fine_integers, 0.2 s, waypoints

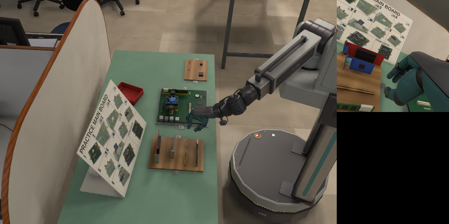R 422 528 99, 28 23 -93, 96 3 29, 17, tips 15 31 122, 24 63 123, 6 64 123, -9 31 78, -19 32 70. Base. Camera 73 1499 1228, 31 -63 -71, -90 -43 0
42238,52843,9896,20769,22263,5677,1731,1482,3119,12212,2383,6342,12277,639,6358,12253,-879,3138,7815,-1859,3242,7010,0,0,0

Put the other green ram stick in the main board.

37554,58998,7269,17745,25255,1603,1730,1533,3083,12120,2385,6339,12277,641,6353,12255,-916,3151,7767,-1772,3205,6957,7,-30,0
